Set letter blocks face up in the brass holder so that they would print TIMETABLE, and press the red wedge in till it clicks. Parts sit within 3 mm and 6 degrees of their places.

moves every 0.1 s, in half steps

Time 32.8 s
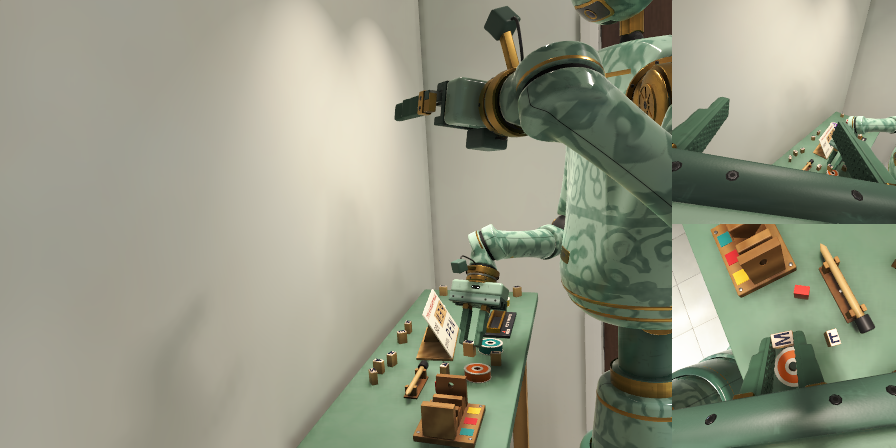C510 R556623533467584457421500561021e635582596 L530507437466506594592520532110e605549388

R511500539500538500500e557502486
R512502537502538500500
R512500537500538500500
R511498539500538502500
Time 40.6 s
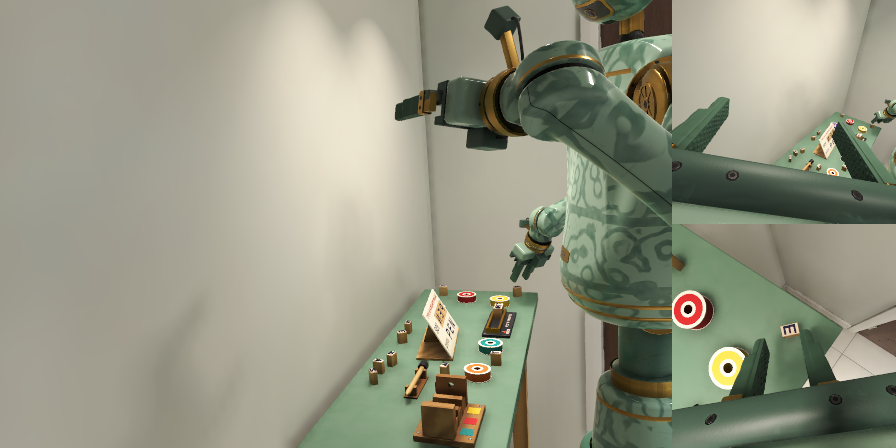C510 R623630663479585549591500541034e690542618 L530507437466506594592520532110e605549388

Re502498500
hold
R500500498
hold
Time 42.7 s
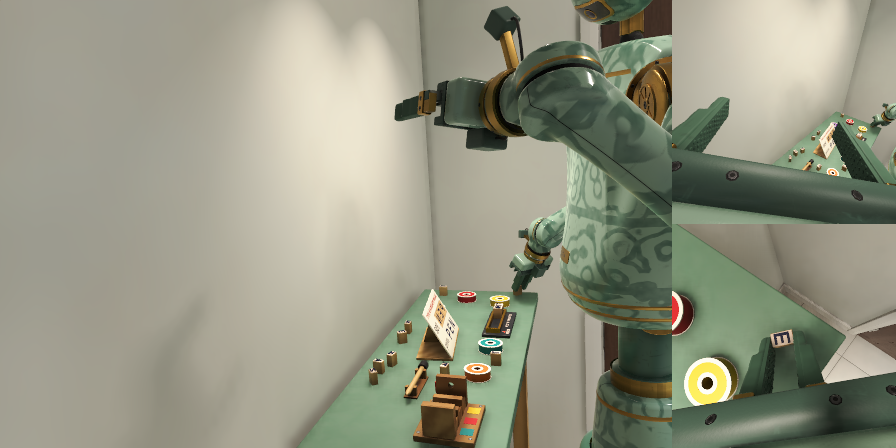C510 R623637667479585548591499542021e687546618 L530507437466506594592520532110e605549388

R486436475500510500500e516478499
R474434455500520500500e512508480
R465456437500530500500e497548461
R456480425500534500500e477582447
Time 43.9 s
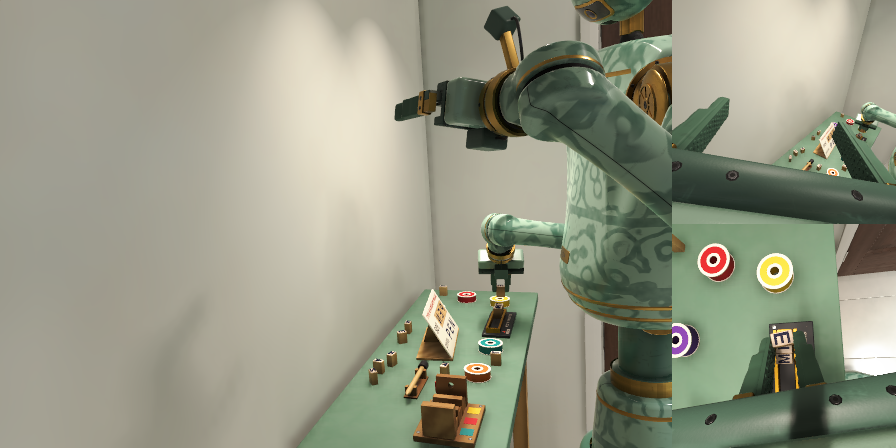C510 R598624623512585551597500476021e659582576 L530507437466507594592520532110e605549388

R471534446500522500500
R486540473500510500500
R495526491
hold
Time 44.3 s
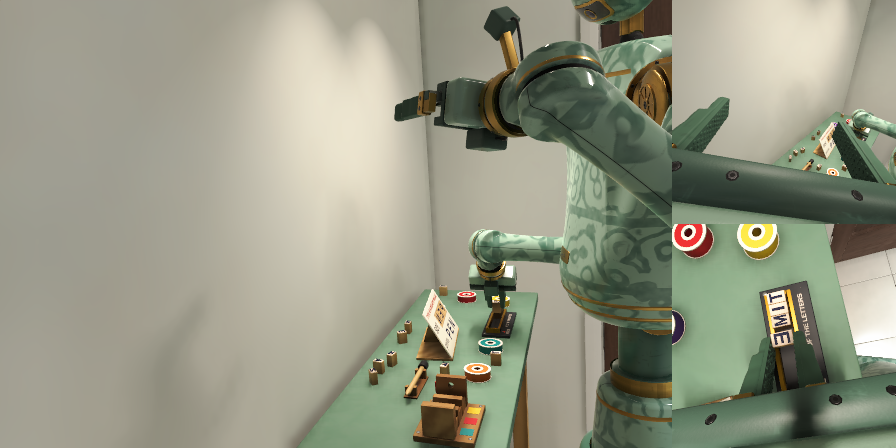C510 R592632613520585549593500463021e651584569 L530507437466506594592520532110e605549388

hold
R502500502
R502502502
R503506505498502498500
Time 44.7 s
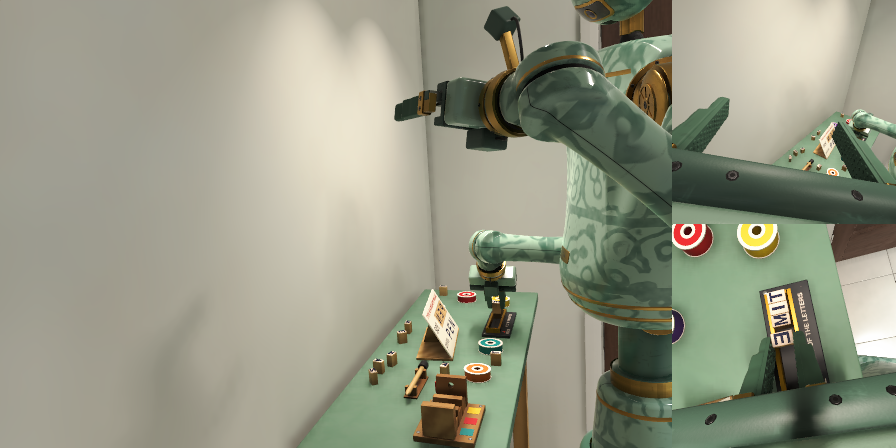C510 R592632613520585549593500463021e651584569 L530507437466506594592520532110e605549388

R503510507
R501510504
R502508502
R502510500
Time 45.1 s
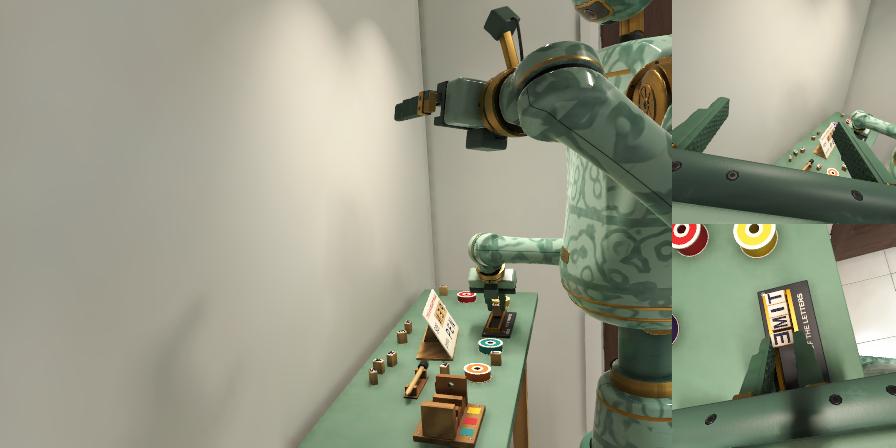C510 R593634614521585549592499462021e651584570 L530507437466506594592520532110e605549388

R502514502
R503512505
R503508507
R503506505
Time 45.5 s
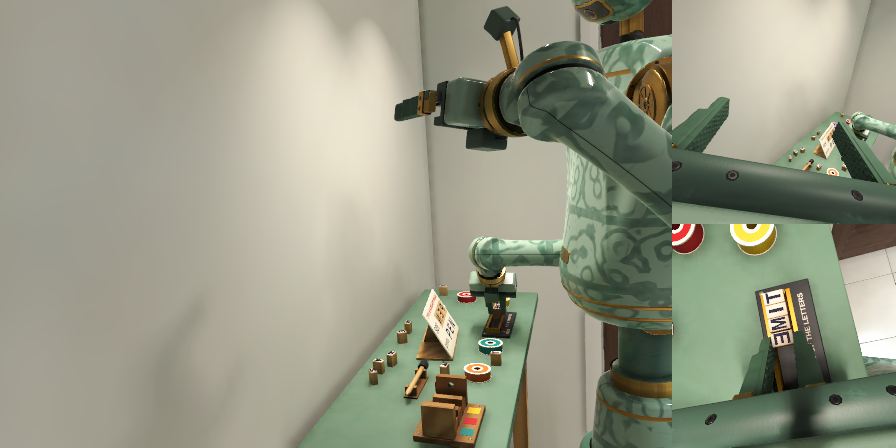C510 R593636615521585549593499462021e651584572 L530507437466506594592520532110e605549388

R501508504
R502506502
hold
hold
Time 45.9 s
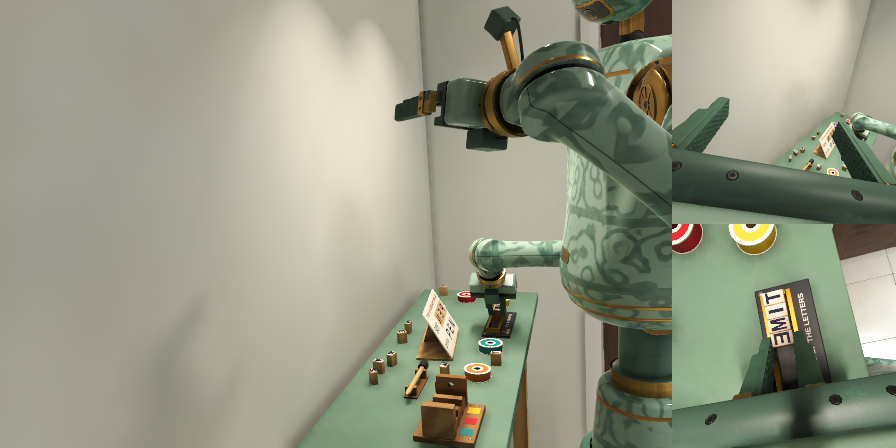C510 R593637615521585549593499462021e651584572 L530507437466506594592520532110e605549388

R502502502500502500513
Re501500508
R500500500500500500500
R500500500
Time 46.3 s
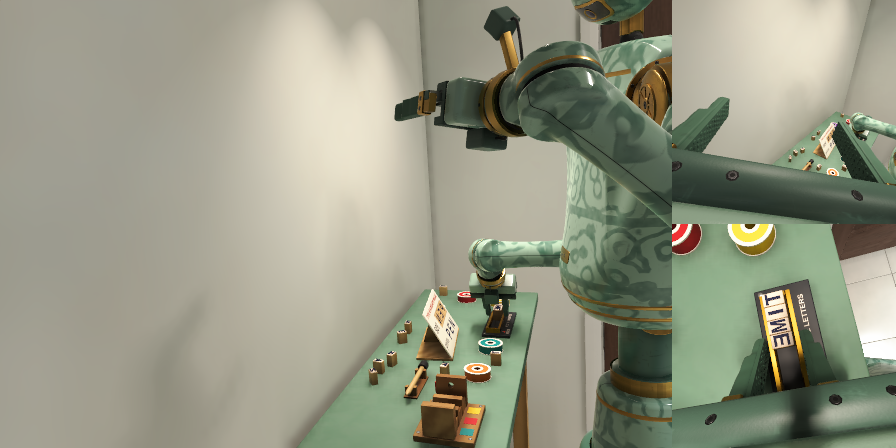C510 R593638615522585549592499461034e651584573 L530507437466506594592520532110e605549388

R500496500
R500476500
R499456506
R487454536
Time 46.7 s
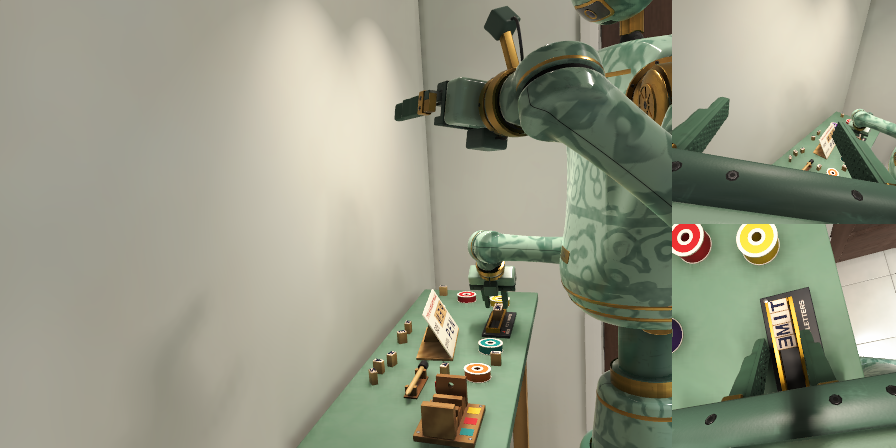C510 R593631617521585549592499462034e651584571 L530507437466506594592520532110e605549388

R474462568502502498500e458506531
R466478587504504499500e450504552
R465492593504504499500e450500562
R465496593502504500500e452496565
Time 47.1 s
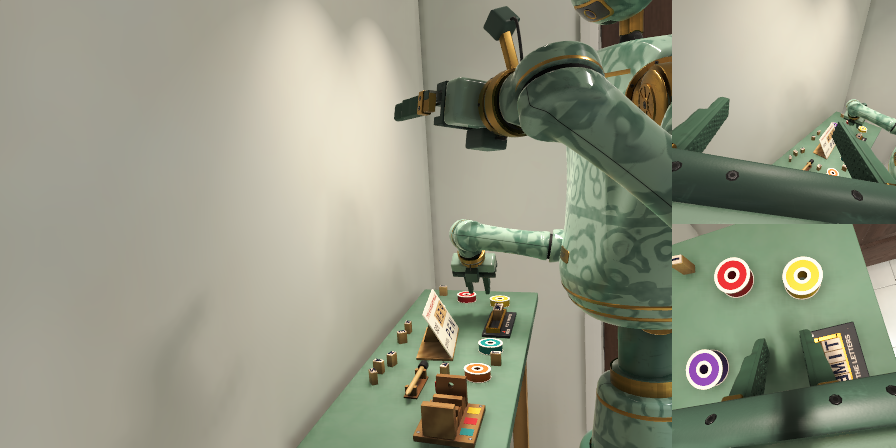C510 R585628636524583550591498459034e641585581 L530507437466506594592520532110e605549388

R463496591502504500500e452490567
R463496591504504501500e454484567
R465498591504504501500e456478567
R465498591
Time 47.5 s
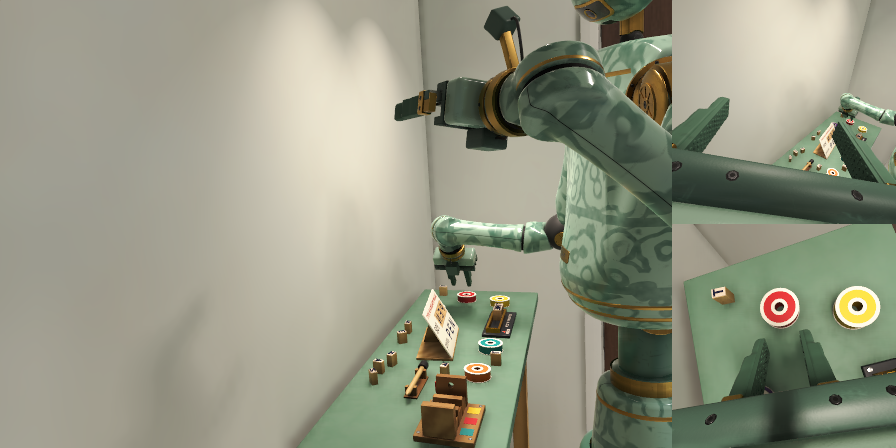C510 R578627657526582551590499456034e630582596 L530507437466506594592520532110e605549388

R465498593502502500500
R465500593504502501500
R466504587504502501500
R473512570504502501500
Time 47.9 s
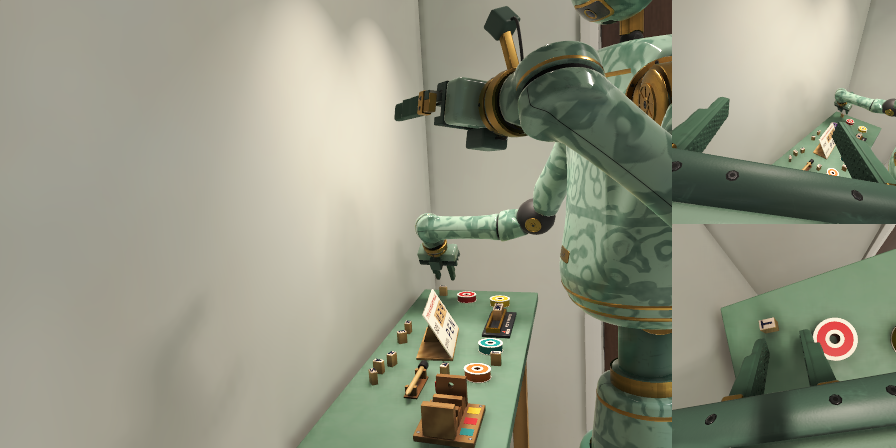C510 R570628677528581552589499454034e617573610 L530507437466506594592520532110e605549388

R481516549502502500500
R492512525
R497504506
hold
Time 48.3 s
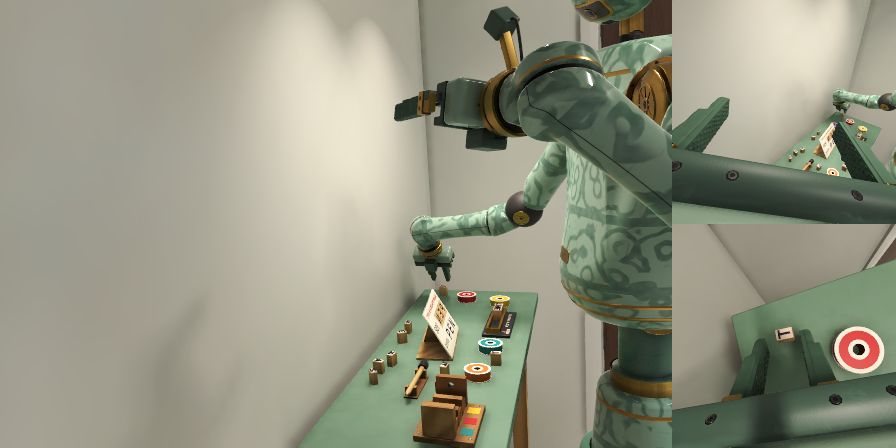C510 R568630681528581552588499453034e612569614 L530507437466506594592520532110e605549388

hold
R503516507
R506530513
R506532513
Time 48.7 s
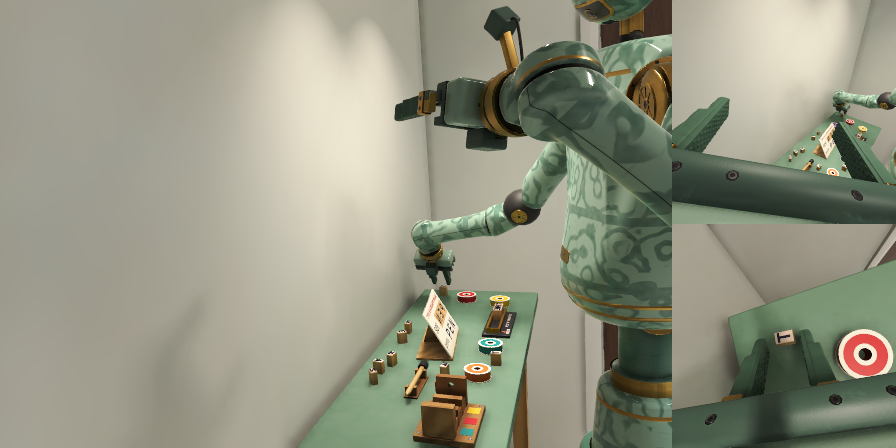C510 R569635683528581552588499453034e611568615 L530507437466506594592520532110e605549388

R505530509
R501522504
R500514502
R500508500
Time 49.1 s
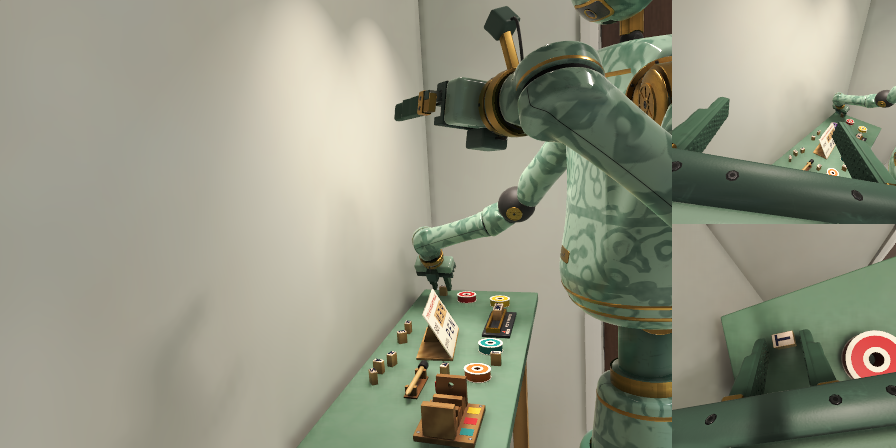C510 R569639684528581552589499454034e607566616 L530507437466506594592520532110e605549388

hold
hold
R500500500500500500466
hold
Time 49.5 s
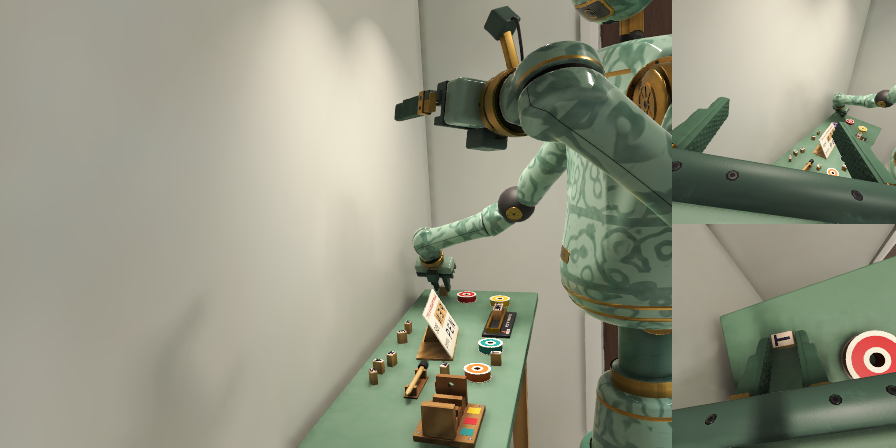C510 R569639684528581552589499454021e607566616 L530507437466506594592520532110e605549388

hold
hold
R500496498
R500474498
R503450494e536516502
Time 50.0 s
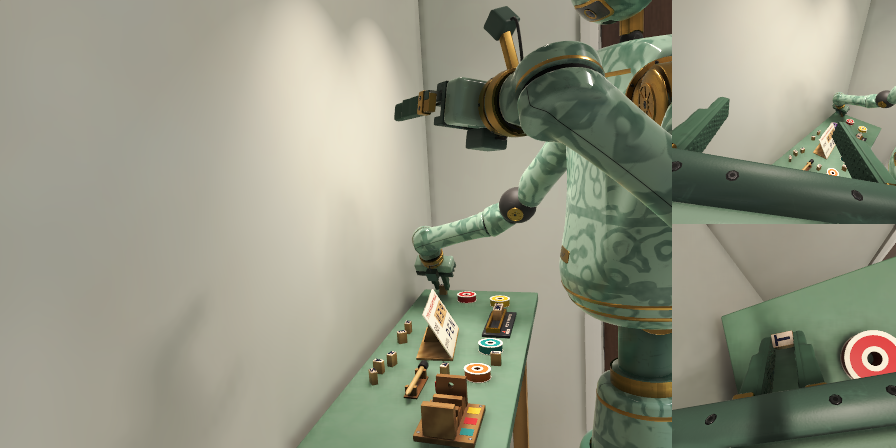C510 R569639684528581552589499454021e609567616 L530507437466506594592520532110e605549388

R509436473500498500500
R515434448
R524454425500498498500
R528478410500498498500
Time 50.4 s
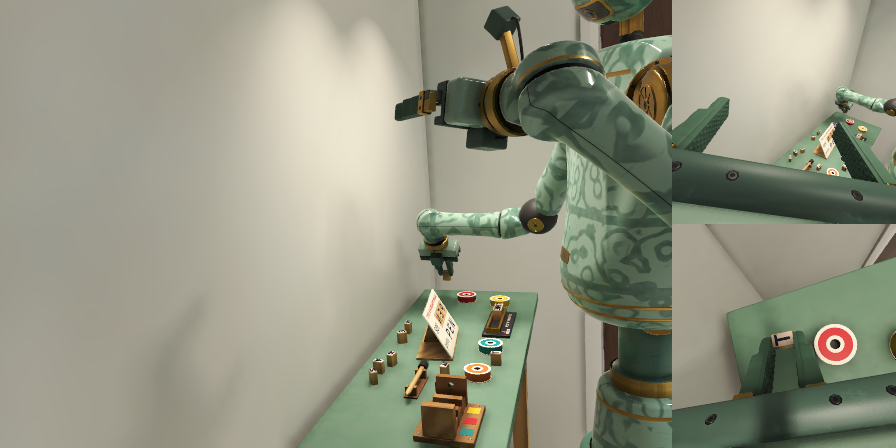C510 R572624673526581552590500456021e621575609 L530507437466506594592520532110e605549388

R532494402500498498500
R532500402500498498500e547532431
R532502402500496498500e546526433
R530502402e543522430
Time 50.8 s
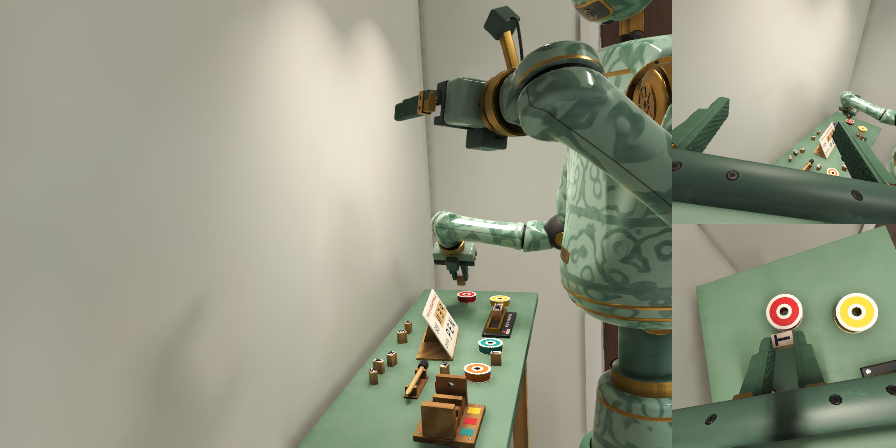C510 R579623652525581554591500458021e631582594 L530507437466506594592520532110e605549388

R530502400500498500500e541518428
R530502400500496500500e541512428
R530502400e541508430
R530506400498498498500e539502432
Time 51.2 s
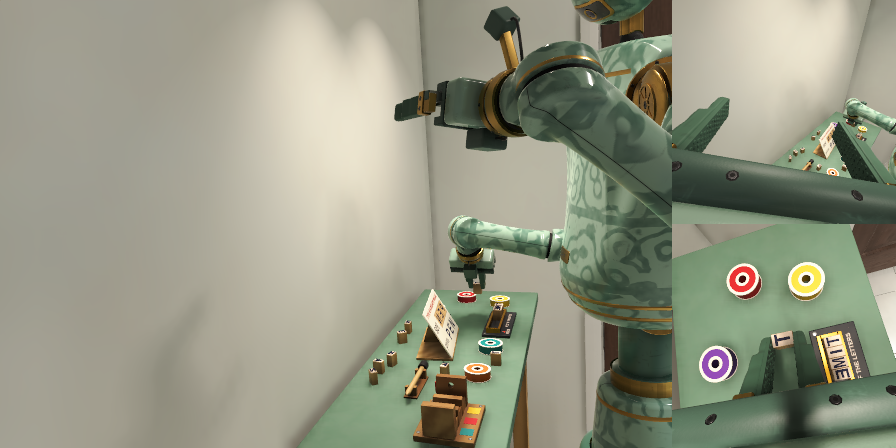C510 R585623630523581554592501460021e641585578 L530507437466506594592520532110e605549388

R529514404498496498500e541498438
R526522409e541494450
R517534438500498500500e529494473
R510542469e515498495
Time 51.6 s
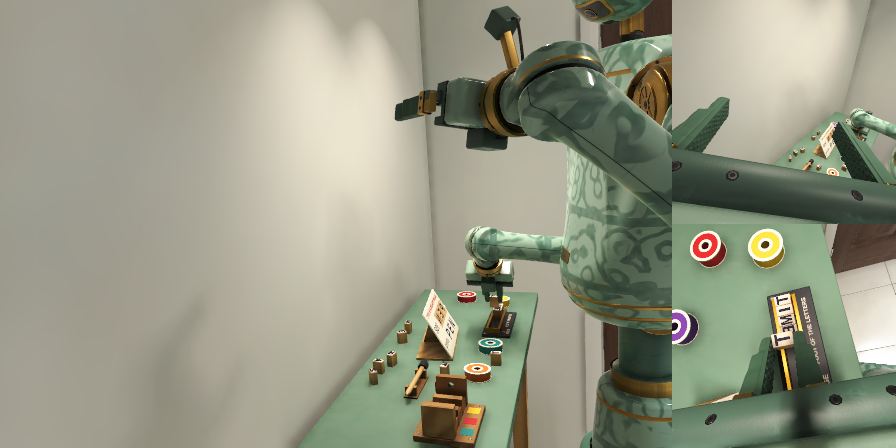C510 R591628611522581555593500462021e649584568 L530507437466506594592520532110e605549388

R504528489
hold
R500500500
hold
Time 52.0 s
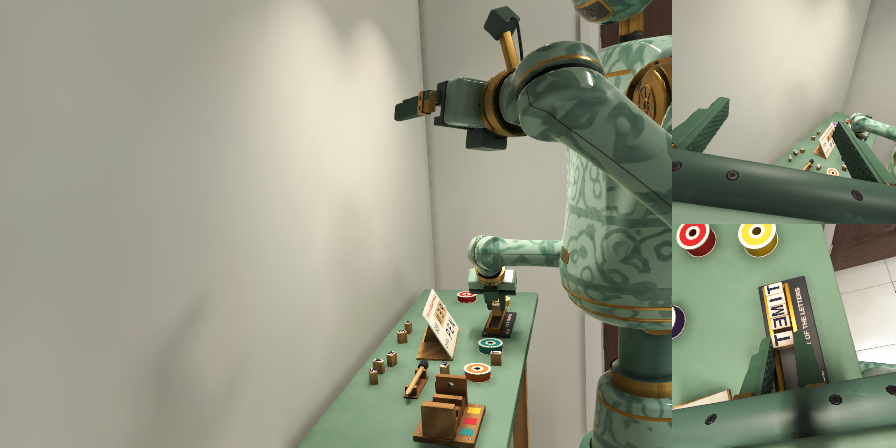C510 R591632610522581555593500462021e650585568 L530507437466506594592520532110e605549388

R500500502
R499504504
R499508506500502500500
R499508506
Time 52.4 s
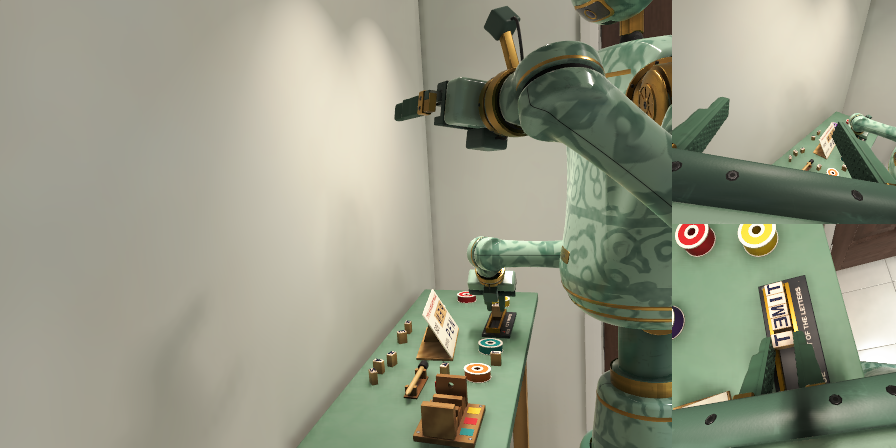C510 R591633610523581554592500462021e650585569 L530507437466506594592520532110e605549388

R499508504
R502510502
R502512502
R503512505
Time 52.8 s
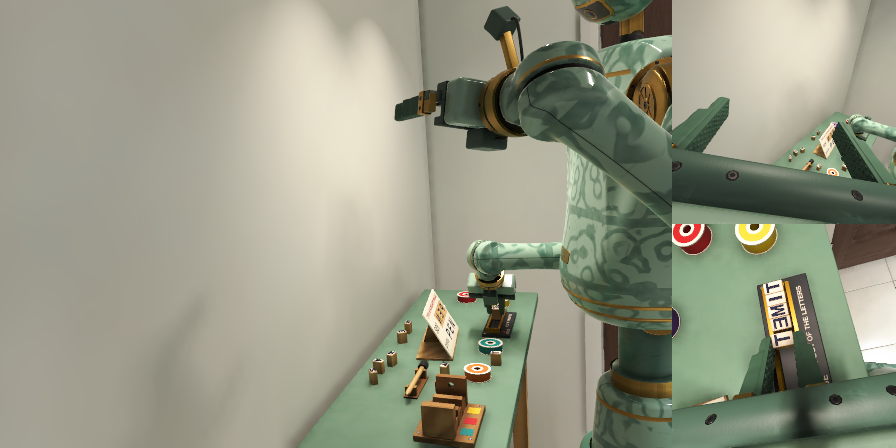C510 R591635611523581554592500462021e650585570 L530507437466506594592520532110e605549388

R503508507
R503508505
R502508502
hold
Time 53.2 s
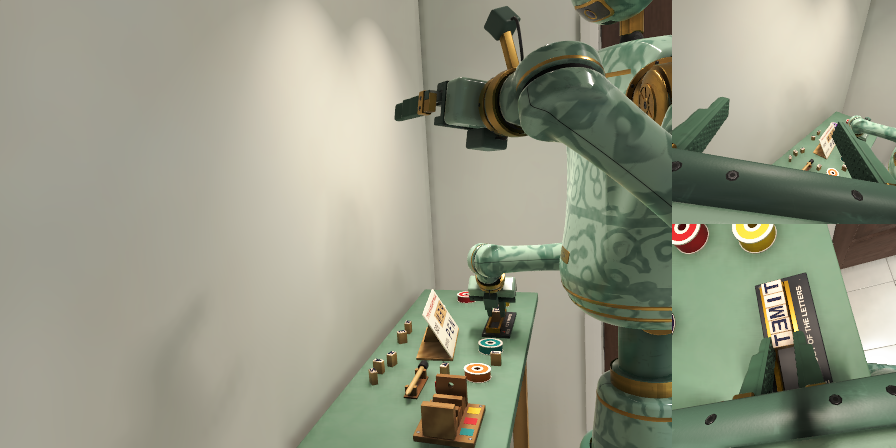C510 R592637612523581555592500462021e650585571 L530507437466506594592520532110e605549388

hold
hold
R500502500498500500513
hold
R500502502500500500500
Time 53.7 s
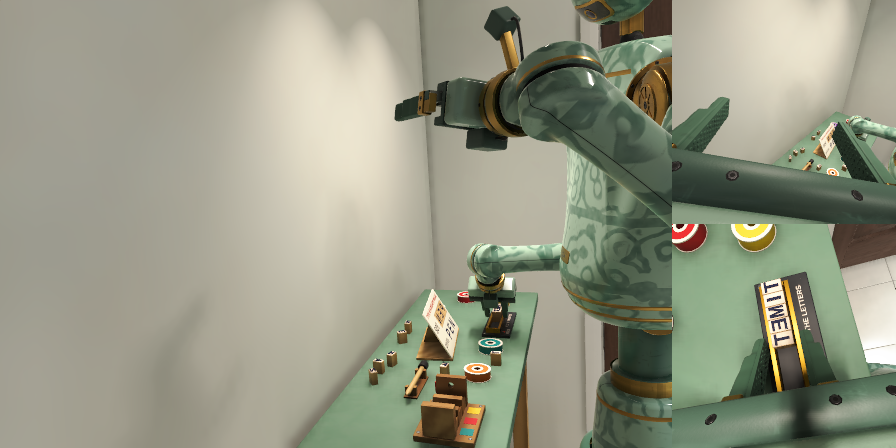C510 R592637612523581554592499462034e650585571 L530507437466506594592520532110e605549388

hold
R500484500
R500458500
R498434498500500502500e501498482
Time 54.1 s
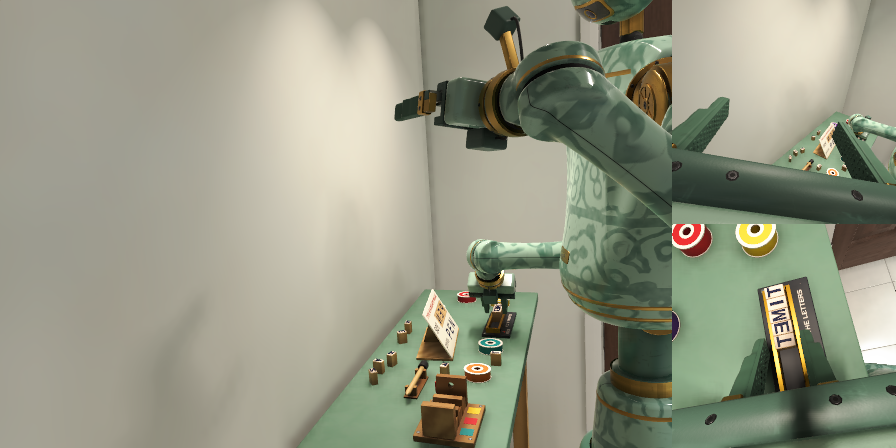C510 R592635612523581554592499462034e650585569 L530507437466506594592520532110e605549388

R495414495499498504500e498498479
R487404494498498510522e491500480
R475404490497496518500e487502494
R464418483493494525500e487502504
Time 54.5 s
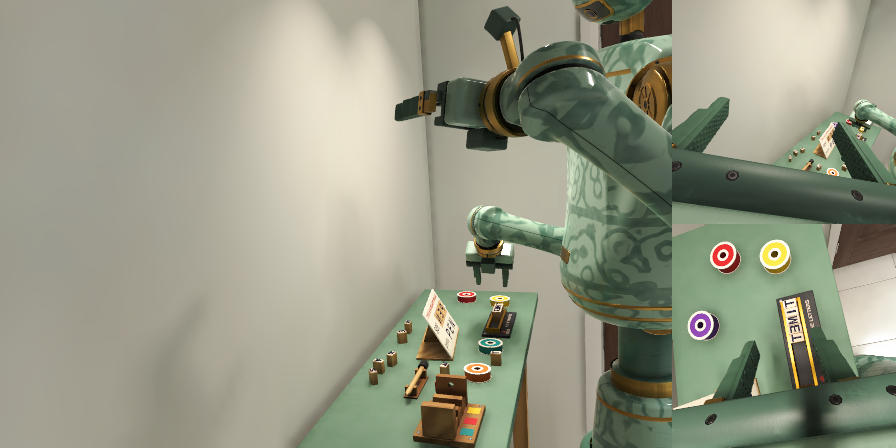C510 R589615611517583553593505463055e648585566 L530507437466506594592520532110e605549388

R455440478490494531500e487502504
R449462477490494533500
R446480474488494532500
R442492471486494532500
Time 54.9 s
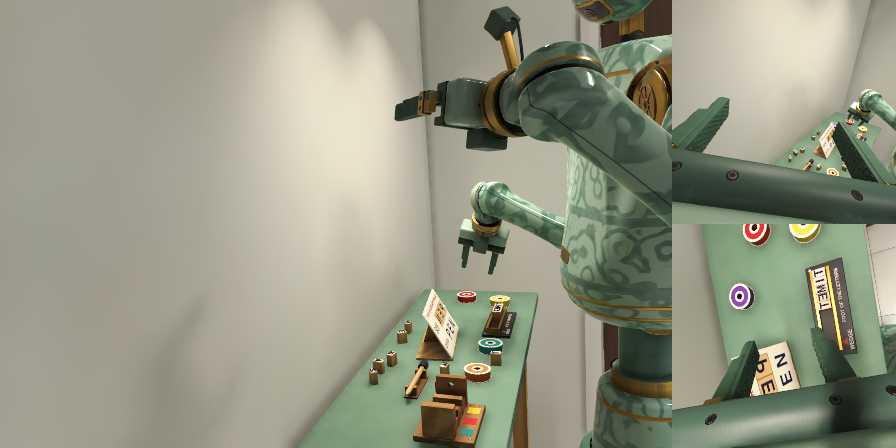C510 R577604606491588546590526466056e646585567 L530507437466506594592520532110e605549388

R440496469486494532500e502500525
R437498466484494532500e499500528
R431500463480494531500e490502521
R426498460477494528500e476504510
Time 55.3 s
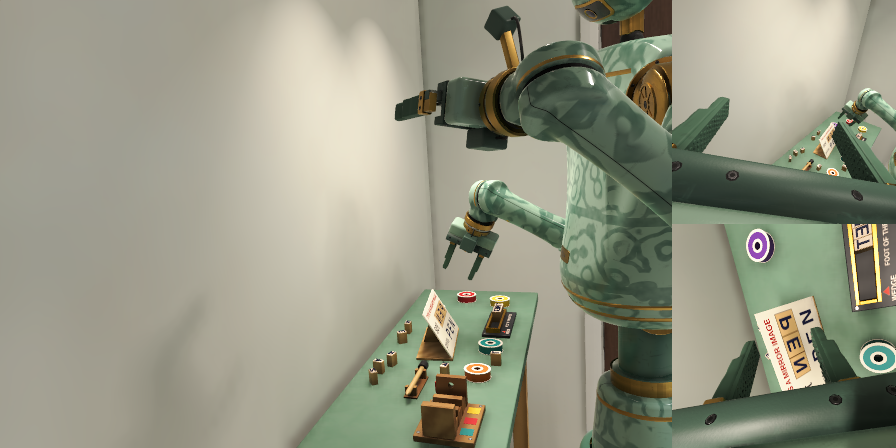C510 R565603599471588537584542466056e645585571 L530507437466506594592520532110e605549388

R421498455473494524500e461504501
R417498453471496517500e446502493
R413500450466496510500e429498485
R416500448465496504500e417494477
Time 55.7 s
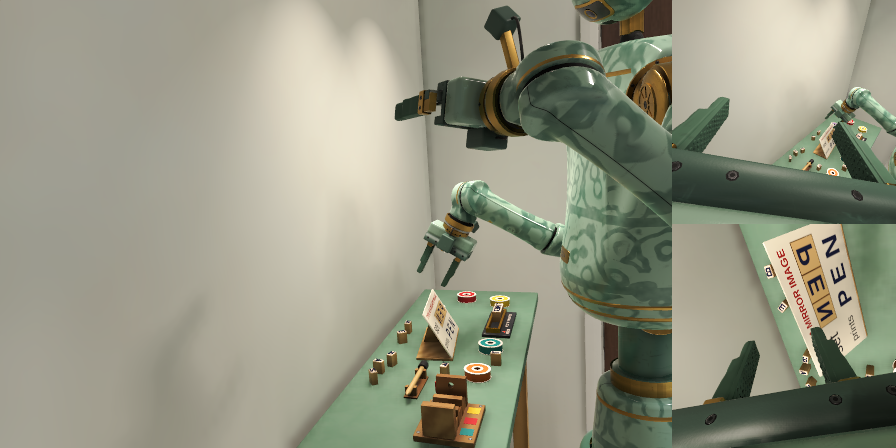C510 R547603589456588517578547459056e633586570 L530507437466506594592520532110e605549388

R422500449464496496500e412490482
R429498455465496490500e409484496
R438498461468496484500e411478496
R445500464471498481500e413470487
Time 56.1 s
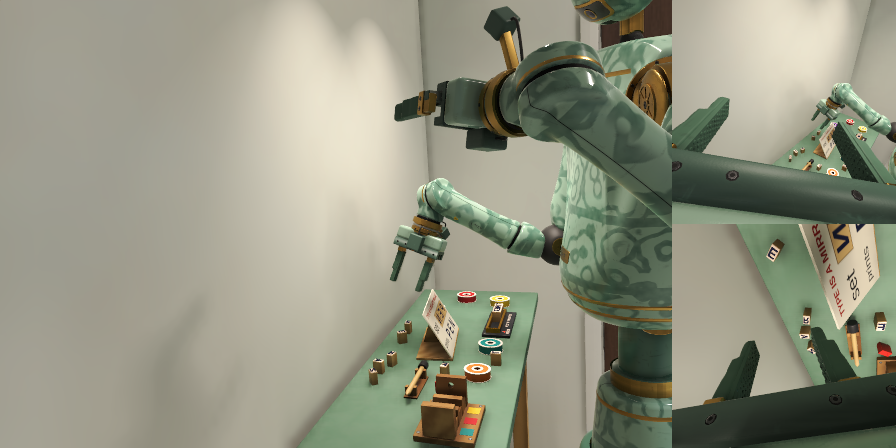C510 R530603579460592492581531451056e613582568 L530507437466506594592520532110e605549388

R449498465471498479500e416464483
R457498468475496479500
R466498474479496480500
R479496482484498485500
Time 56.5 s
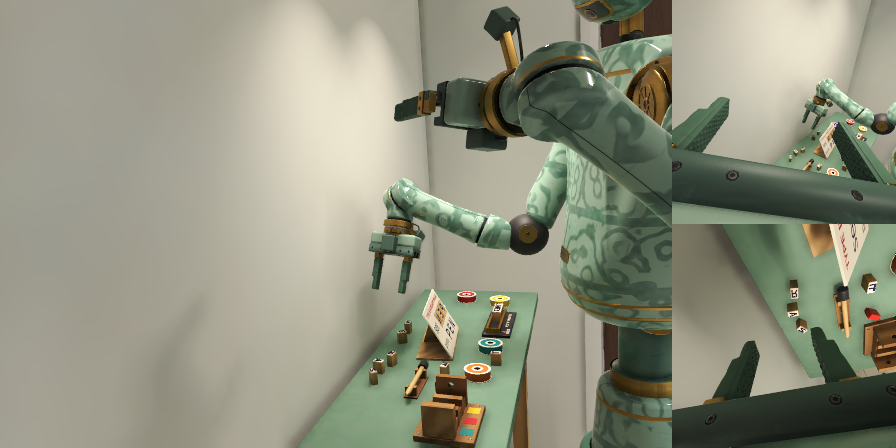C510 R519603571476593472586507449056e595574565 L529507437466506594592520532110e605549388

R491496492
hold
hold
hold
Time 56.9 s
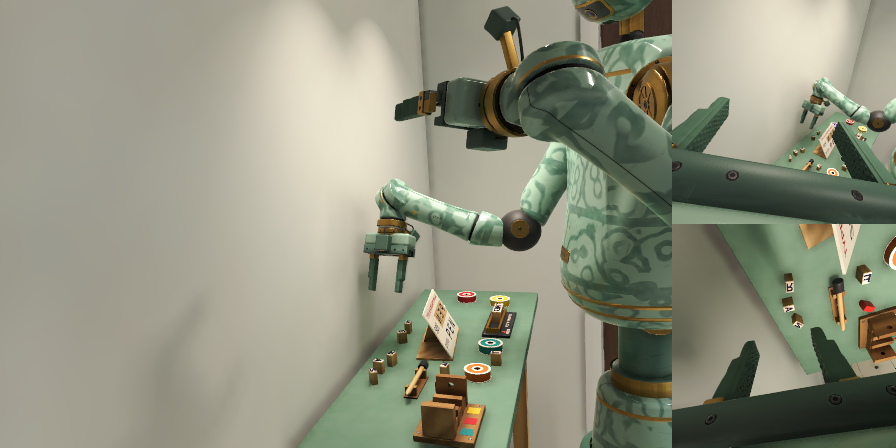C510 R517603570481593467586500449056e593572565 L530507437466506594592520532110e605549388

hold
Re503506517
Re508508534
Re507506532
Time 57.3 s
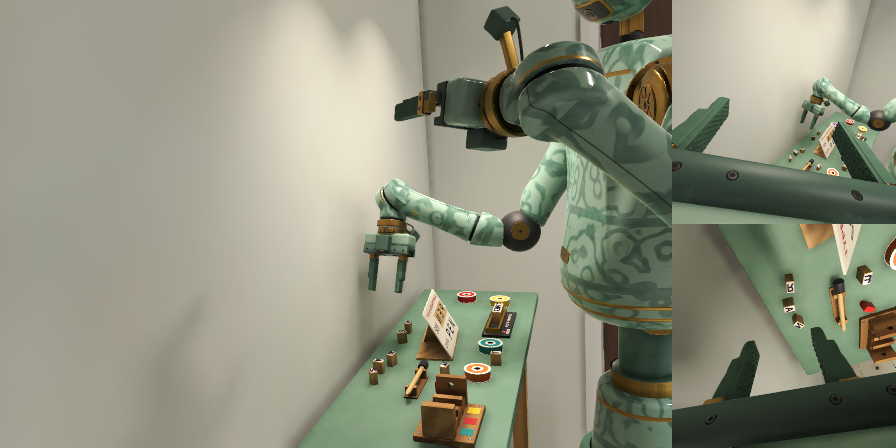C510 R517603570481593468586500449056e594573569 L530507437466506594592520532110e605549388

hold
hold
hold
B501504500
